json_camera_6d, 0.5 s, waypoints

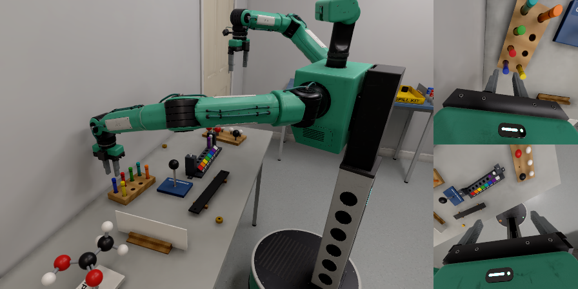R 101 -368 1279, -1 89 45, 60 -35 72, 110. L -418 110 1089, -1 89 45, 95 15 -28, 32. Base. Camera 722, 2 -89 -45
{"right": {"position": [0.101, -0.368, 1.279], "rotation": [-0.799, -0.282, 0.531, 0.601, -0.353, 0.717], "gripper": 0.110}, "left": {"position": [-0.418, 0.110, 1.089], "rotation": [0.317, -0.426, 0.847, 0.948, 0.154, -0.278], "gripper": 0.032}, "base": [0.000, 0.000, 0.000]}

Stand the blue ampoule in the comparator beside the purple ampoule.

{"right": {"position": [0.101, -0.368, 1.279], "rotation": [-0.799, -0.282, 0.531, 0.601, -0.352, 0.718], "gripper": 0.110}, "left": {"position": [-0.420, 0.161, 1.113], "rotation": [0.325, -0.417, 0.849, 0.946, 0.155, -0.286], "gripper": 0.032}, "base": [0.000, 0.000, 0.000]}
